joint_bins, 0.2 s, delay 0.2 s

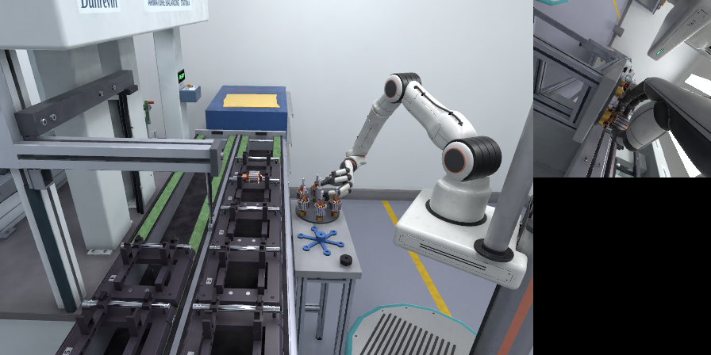R joints 33 62 92 -83 -125 -20, 540 -16 837, 54 83 -13, -84 54 2, 40, tips 22 37 176, 35 97 178, 9 98 178, -15 61 79, -31 60 73. Torso joints 523. Base. Camera -21 1088 1494, 54 -72 -44, -80 -60 1

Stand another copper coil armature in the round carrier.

128 128 128 128 128 128 90 128 125 128 128 131 128 128 131 128 128 128 130 128 127 129 128 128 128 128
